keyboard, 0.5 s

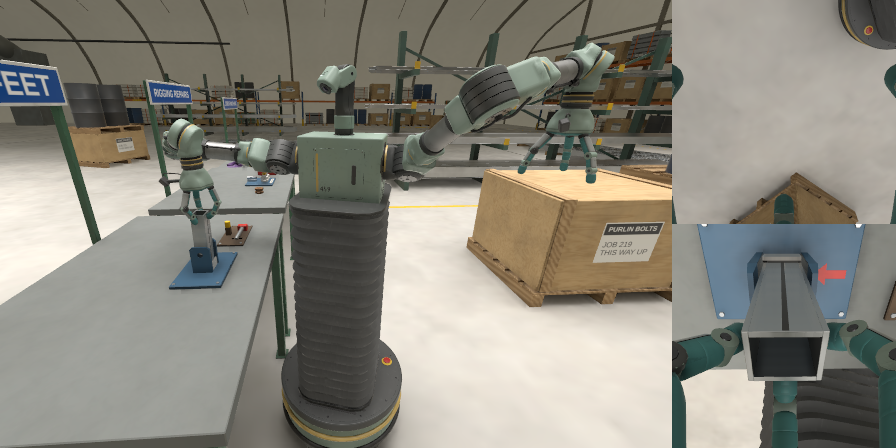R -403 326 889, 5 100 2, 43 -4 90, 39, tips 0 -33 146, 29 18 147, -12 8 141. L 566 157 780, 0 100 0, -97 0 23, 142, tips 0 82 147, 71 -41 147, -71 -41 147. Base. Camera 516, 0 37 93, 100 -1 0

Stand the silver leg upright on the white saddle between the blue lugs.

R> a2 f2 l1 x15 middle -1 0 1
